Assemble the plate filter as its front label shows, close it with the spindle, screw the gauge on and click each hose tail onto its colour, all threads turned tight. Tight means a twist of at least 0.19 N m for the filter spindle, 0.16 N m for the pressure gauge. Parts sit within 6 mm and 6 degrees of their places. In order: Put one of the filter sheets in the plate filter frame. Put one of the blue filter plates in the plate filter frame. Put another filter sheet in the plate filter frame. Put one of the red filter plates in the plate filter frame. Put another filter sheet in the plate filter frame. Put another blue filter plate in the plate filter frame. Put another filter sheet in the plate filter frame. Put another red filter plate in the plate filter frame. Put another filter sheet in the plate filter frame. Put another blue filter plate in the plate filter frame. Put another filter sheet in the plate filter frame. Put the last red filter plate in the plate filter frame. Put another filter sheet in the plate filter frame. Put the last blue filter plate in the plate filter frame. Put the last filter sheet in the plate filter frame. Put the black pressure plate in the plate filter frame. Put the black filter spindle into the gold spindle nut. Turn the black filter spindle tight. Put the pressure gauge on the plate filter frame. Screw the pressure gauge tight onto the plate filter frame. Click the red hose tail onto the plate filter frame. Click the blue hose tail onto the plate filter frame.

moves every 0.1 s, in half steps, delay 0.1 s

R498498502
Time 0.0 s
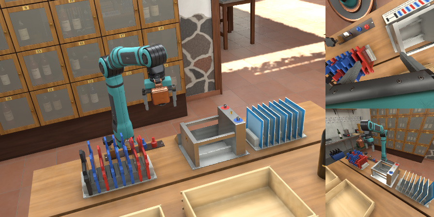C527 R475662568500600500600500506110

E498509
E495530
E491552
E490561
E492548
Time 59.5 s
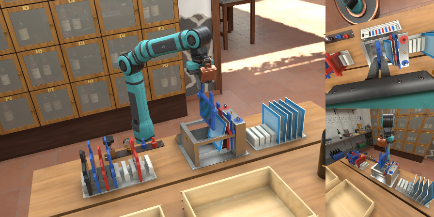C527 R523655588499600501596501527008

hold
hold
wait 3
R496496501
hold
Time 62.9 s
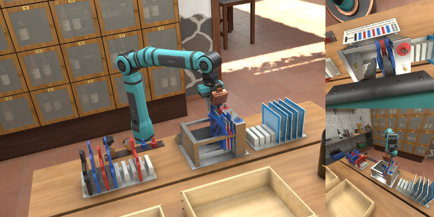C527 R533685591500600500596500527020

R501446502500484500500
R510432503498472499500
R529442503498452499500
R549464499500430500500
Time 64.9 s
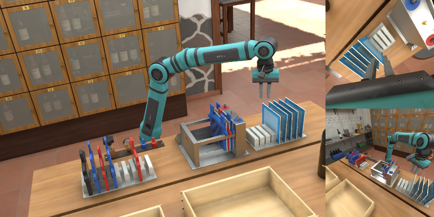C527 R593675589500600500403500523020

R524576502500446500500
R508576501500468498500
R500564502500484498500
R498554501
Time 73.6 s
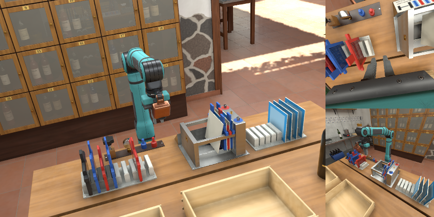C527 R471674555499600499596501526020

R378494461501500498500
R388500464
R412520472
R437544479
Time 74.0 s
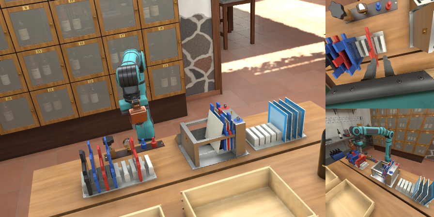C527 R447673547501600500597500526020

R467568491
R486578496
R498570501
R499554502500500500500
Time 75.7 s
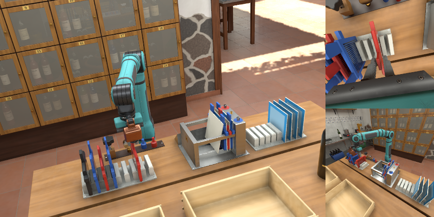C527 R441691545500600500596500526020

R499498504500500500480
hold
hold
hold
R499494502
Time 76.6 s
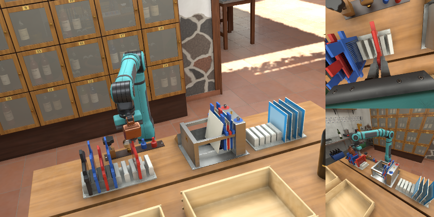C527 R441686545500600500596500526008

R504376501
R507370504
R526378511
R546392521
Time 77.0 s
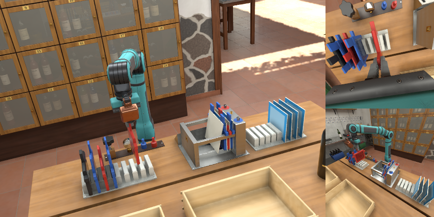C527 R442665545500600500596500526008

R576416533
R599438541
R613460549
R619474551
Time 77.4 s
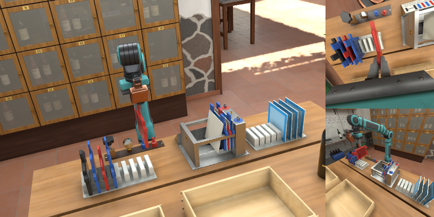C527 R456651550500600500596500526008

R621482549
R621486549
R622488547
R622492547
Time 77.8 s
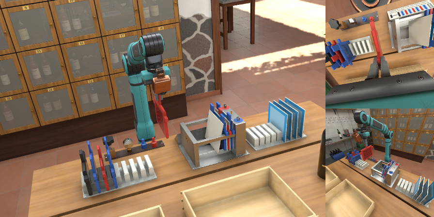C527 R477648559500600500596500526008

R624494546
R625500544
R623508542
R622518539
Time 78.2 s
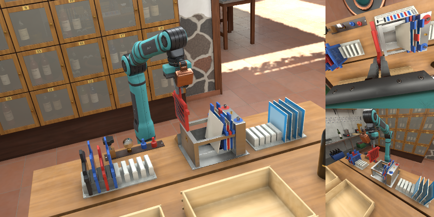C527 R497647566500600500596500526008

R615530535
R604540530
R581538524
R557530518
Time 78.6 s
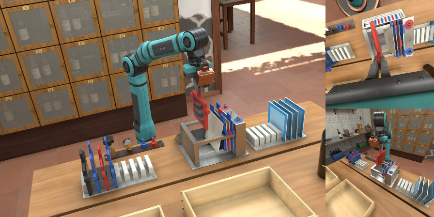C527 R520653573500600500596500526008

R528514510
R511506505
hold
hold
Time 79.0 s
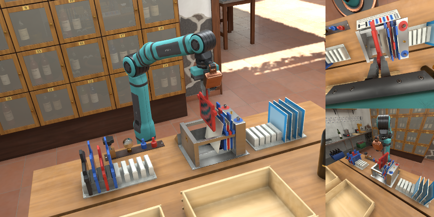C527 R525656574500600500596500526008

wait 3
R495496503
hold
R493496502
hold
hold
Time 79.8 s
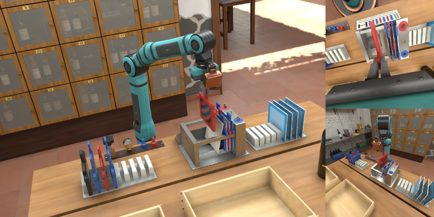C527 R525656574500600500596500526008

hold
R499514502
R499534502
R499560502
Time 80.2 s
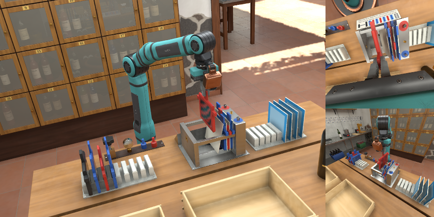C527 R525658574500600500596500526008

R497574503
R497590503
R497598503
R501590502
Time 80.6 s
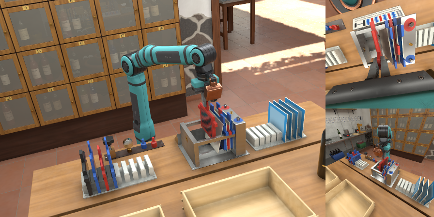C527 R525672574500600500596500526008

R507568504
R518536509
R530514512
R536502514
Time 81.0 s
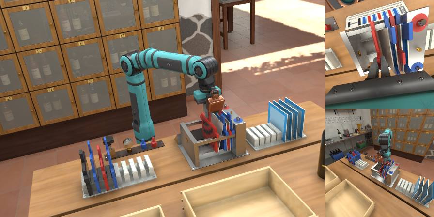C527 R527684575500600500596500526008

R534498511
R523498508
hold
hold
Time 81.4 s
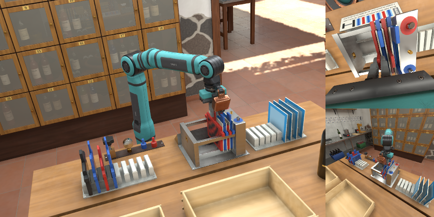C527 R533685576500600500596500526008

hold
R498496501498500499512
hold
hold
R497498503
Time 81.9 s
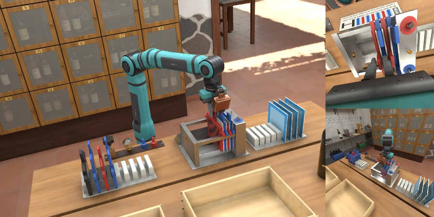C527 R533684576500600499596500526020

R497488503
R497470503
R501450502
R510436503502500501500
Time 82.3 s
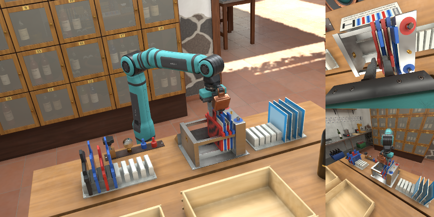C527 R533683576500600499596500526020

R529442508
R555462513
R584484519
R606496522
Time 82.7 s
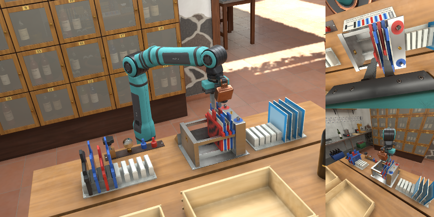C527 R538673577500600500596500526020

R619500526
R623502527
R623504527
R624504525
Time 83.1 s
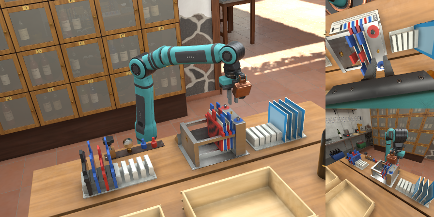C527 R558673581499600500596501526020

R626504526
R626502526
R623502527
R623502527
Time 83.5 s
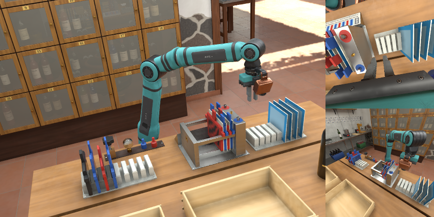C527 R581674585499600500596501526020

R615508525
R602518521
R576538516
R546560513
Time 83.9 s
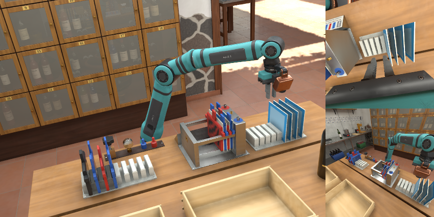C527 R602676589499600500596501526020

R523574508
R507572504
R499562502
R498550501
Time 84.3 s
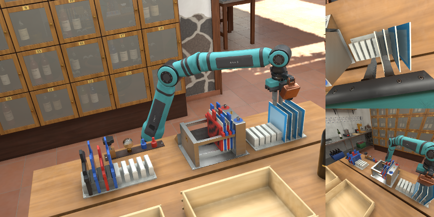C527 R609687591499600500596500526020

R498534501
R498516501
hold
hold
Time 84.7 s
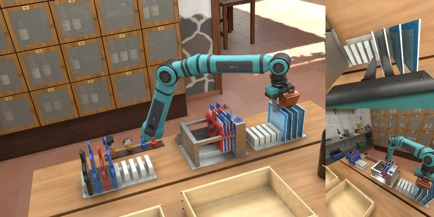C527 R609696591500600500596500526020

hold
R497498503500500500480
hold
hold
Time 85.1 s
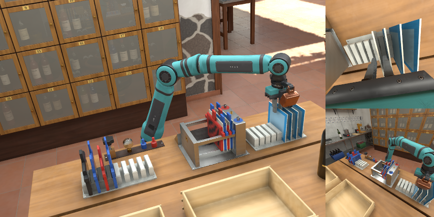C527 R609696591500600500596500526007

hold
R499492502
R498476501
R498452501
R498418501
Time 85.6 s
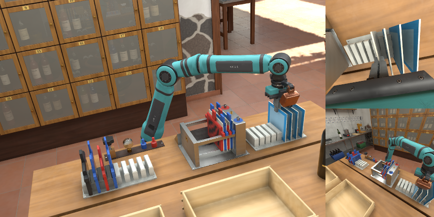C527 R609695591500600500596500526002

R498392501
R496374501
R487370501498500499500
R468372496497500497500
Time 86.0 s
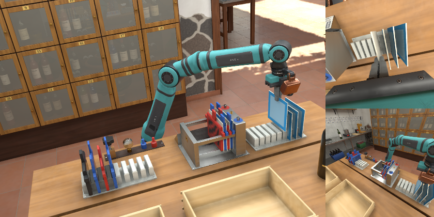C527 R609679591500600500596500526002

R446378492495500495500
R421390485496500493500
R406404481494500490500
R396414478494500490500
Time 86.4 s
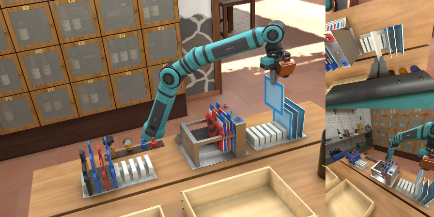C527 R601657589503600498596498526002

R392422479492500490500
R386436477
R378452477
R371472478
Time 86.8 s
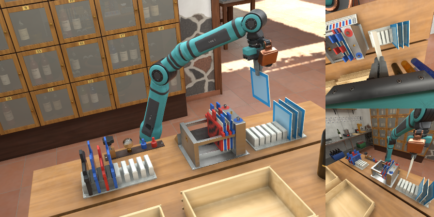C527 R582643585509599494596493526002

R368486476499500502500
R366494476501500504500
R364496475500500506500
R366498476502500507500
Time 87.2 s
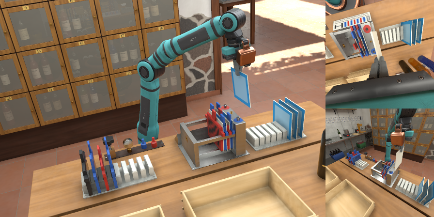C527 R559640580508599495596493526002

R365496478
R366496476503500505500
R368498476500500506500
R383504479500500506500
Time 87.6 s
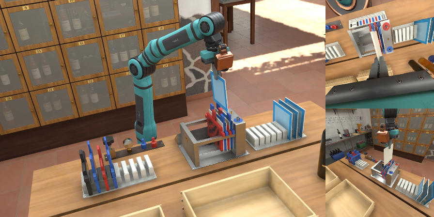C527 R536640575506600496596496526002

R409516486500500506500
R446538494502500509500
R481560501502500509500
R512584508501500511500
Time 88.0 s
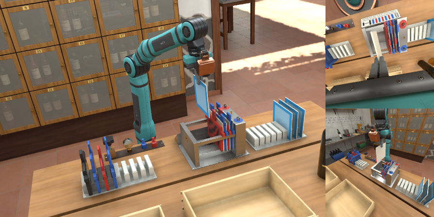C527 R518643572502600497596499526002

R528594512501500511500
R530584512502500509500
R522560510
R511530507499500502500
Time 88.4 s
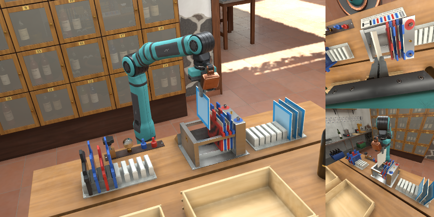C527 R522659573495600498596505526002

hold
hold
hold
R501514502
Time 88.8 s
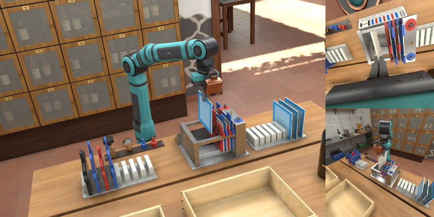C527 R524663574494600498596506526002

R503532503
R505554504
R501566504
R499580504
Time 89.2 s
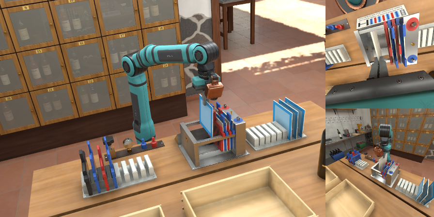C527 R525670574494600498596506526002

R498588501
R499580502
R499564502
R497542503
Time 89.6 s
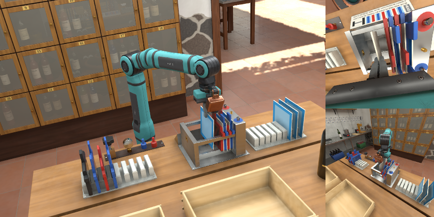C527 R525683574494600499596506526002

R498530501
R498516501
hold
hold
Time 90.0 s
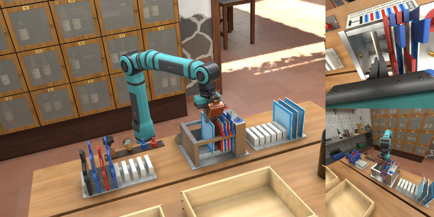C527 R525691574494600498596506526002

hold
R498496501500500500518
hold
hold
hold
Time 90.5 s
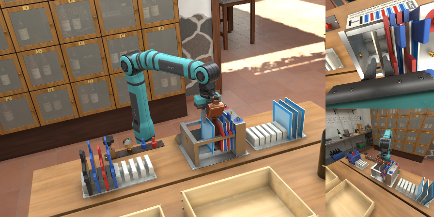C527 R525690574494600498596506526020

R499488504
R499468504
R499446502
R496430501
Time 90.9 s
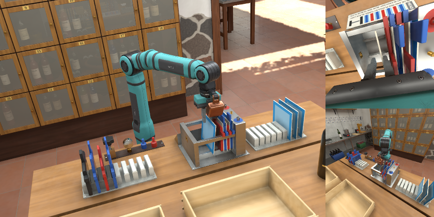C527 R525689574494600498596506526020

R480434499
R454450494501500498500
R423470487
R395484482
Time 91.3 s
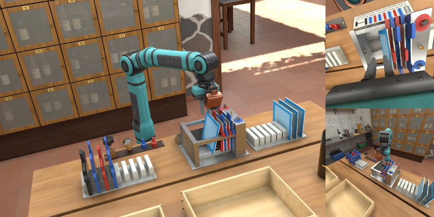C527 R523679574494600498596506526020

R378492477501500498500
R372494476
R370492475
R369492477500500500500
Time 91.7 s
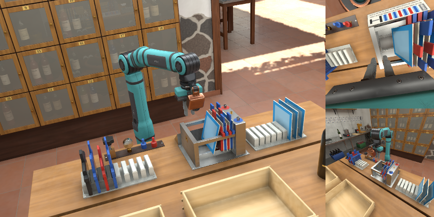C527 R502676570496600499596504526020

R368492476
R368492476500500500500
R370492475500500500500
R370492475
